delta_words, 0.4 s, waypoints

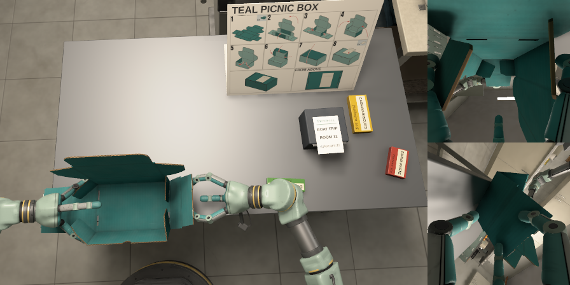R -47 920 82, -94 34 1, -34 -94 -7, 79, tips 0 -48 147, 41 24 147, -41 24 147. L -333 938 57, 92 38 8, -26 46 85, 142, tips 0 101 134, 89 -53 133, -78 -45 142. Base. Camera 1016, 0 97 25, 100 0 0

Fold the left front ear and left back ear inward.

R right 0 open 1t500500500i501500500m500500500 L left 1 tipaway 0t500499501i498501501m500500500 B500500500
